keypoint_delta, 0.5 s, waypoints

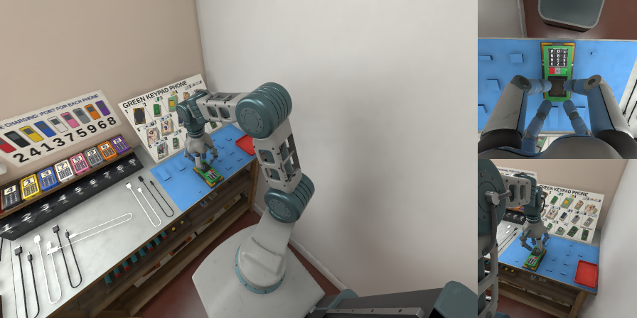R -158 588 496, 0 100 0, -100 0 1, 38, tips 0 -28 158, 29 0 158, 0 29 158, -29 0 158. Base. Camera 666, 0 76 65, 100 0 0

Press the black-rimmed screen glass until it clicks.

R506452484539501500461501500t500481499i518500499m500518499r482500499 B500500500
